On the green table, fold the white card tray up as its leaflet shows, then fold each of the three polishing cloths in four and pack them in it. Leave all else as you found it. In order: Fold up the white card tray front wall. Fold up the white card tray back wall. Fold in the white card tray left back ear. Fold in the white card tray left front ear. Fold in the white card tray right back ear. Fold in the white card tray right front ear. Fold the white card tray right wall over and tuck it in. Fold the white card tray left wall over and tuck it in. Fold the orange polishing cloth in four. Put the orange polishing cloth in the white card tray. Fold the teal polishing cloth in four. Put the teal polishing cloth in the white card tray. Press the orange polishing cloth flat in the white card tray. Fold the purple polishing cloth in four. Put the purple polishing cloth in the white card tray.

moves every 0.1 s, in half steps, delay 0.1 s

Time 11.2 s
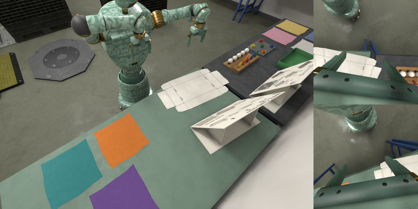C555 R476651455500600500589500546110e413586421 L572655494500600500589500545110e575624562

hold
B501503500
B504510500
L501500502 B508519500
B513529500
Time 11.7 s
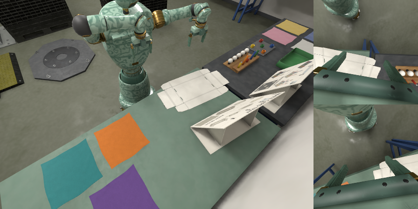C555 R479651455501600500589500546110e415586421 L575654494500600500590500545110e577624562

R503500501 B517538500
B519545500
B522551499
L501500502 B524556499
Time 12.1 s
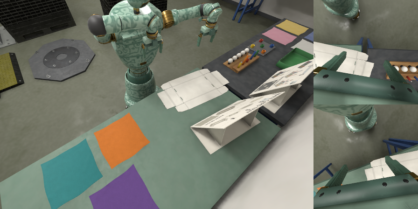C555 R498651456501600500589500545110e432586422 L594655495500600500590500545110e594624563

R503500501 B525558500
B525560500
B525559500
B524556500
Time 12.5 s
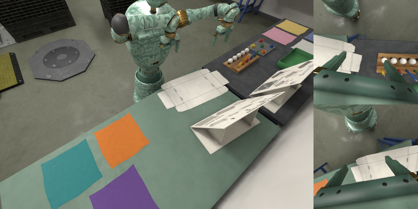C555 R526651458500600500589500545110e459586424 L622655497500600500590500544110e621624564

B522551500
B519545500
B516538500
B513530500
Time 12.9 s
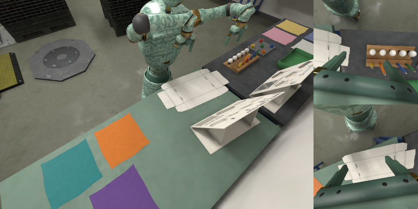C555 R549651460500600500589500545110e483586425 L645655498500600500590500544110e645624566

B509520500
B504510500
hold
hold
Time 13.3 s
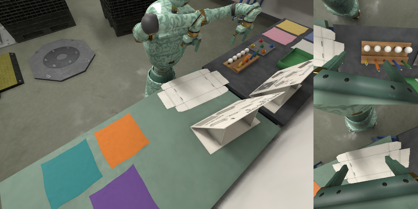C555 R557651460500600500589500545110e493586426 L653655499499600500590500544110e655624567

hold
hold
hold
hold
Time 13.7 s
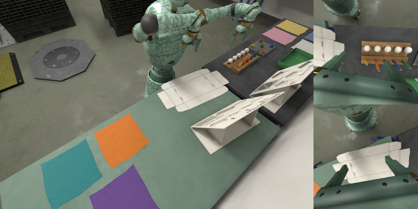C555 R557651460500600500589500545110e493586426 L652655499500600500590500544110e655624567

R493504500500500500495 L489502490
R489510498500500500484 L478506481
R481516493 L466508469
R476518492500500500487 L455510460
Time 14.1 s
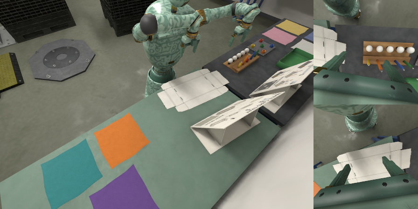C555 R555653460500600500589500545094e492586425 L649656496500600500590500544110e656623565

R471522492 L448514452
R469526492500500500487 L445514447
R469526492 L442514447
R469526492500500500487 L441516445
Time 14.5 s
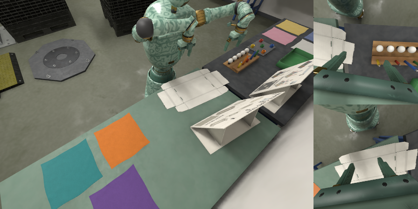C555 R549658458500600500589500545068e487589422 L638659485500600501590500544110e657617555

R469526492 L441516445
R469526492500500500487 L441516445
R467526490 L441516445
R466526491501500502487 L441514445e486472426
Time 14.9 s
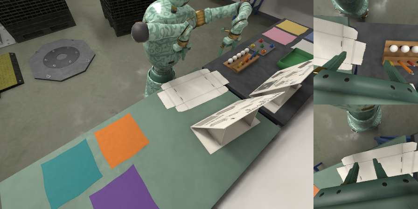C555 R542664456501600500589500545042e482592419 L626663473500600501590500544110e657611540

R467526493 L441514445e484478427
R469526492500500500487 L441514445497498499500e480484423
R470526490 L441516445
R471528492500500500491 L441516445
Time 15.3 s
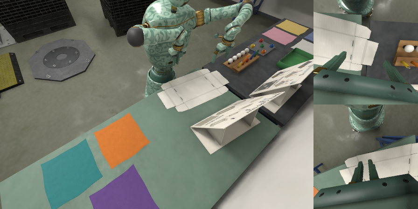C555 R535670454500600500589500545016e476596416 L613666462500600500589499545110e653606523

R472530494 L440516446
R477530493500500500495 L441514445
R481532496 L441514445
R483534496 L442516447
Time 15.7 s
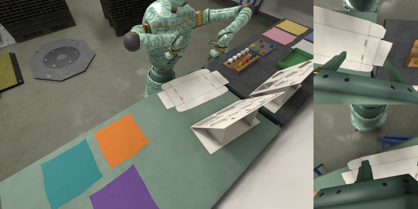C555 R530677452500600500589500545000e471601414 L600670450500600500589499545110e647604507

R489536498 L446522449
R492536498e497534488 L449528454
R494538499 L460540464
R494542499 L468552473
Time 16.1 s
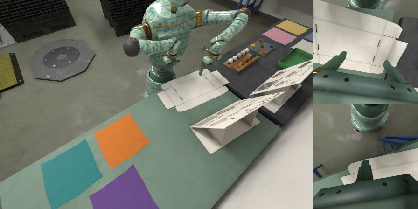C555 R527685451500600500589500545000e470608412 L589676439500600500589500545110e638606493

R497542499 L477566482
R498540501 L482572490
R498534501 L487568494
R498528501 L491554494
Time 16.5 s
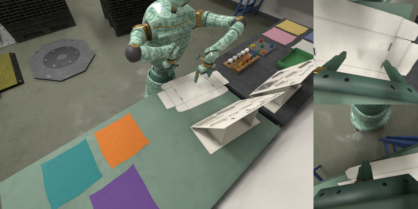C555 R527694451500600500589500545000e471615410 L584690436500600500589500545110e634614485

R498522501 L493542497
R500514500 L494528499
R500506500 L497514499
hold
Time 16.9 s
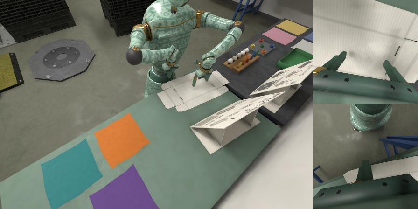C555 R527698451500600500589500545000e472619409 L583698435500600500589500545110e632620483

hold
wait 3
L501498502
R499498503
hold
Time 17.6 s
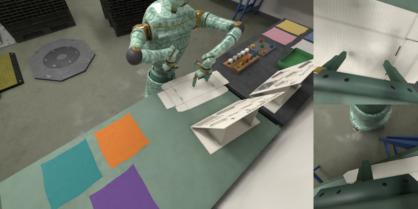C555 R527698451500600500589500545000e472619409 L583698435500600500589500545110e633621483

hold
hold
L500502500
L500510500
L498518501
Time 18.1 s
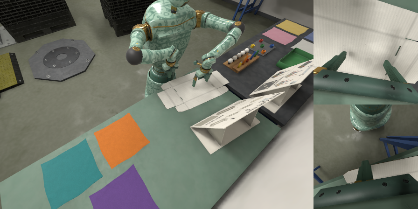C555 R527698451500600500589500545000e472619409 L583699435500600500589500545110e633621483

L498518501
L500518500
L501518502
L501516502
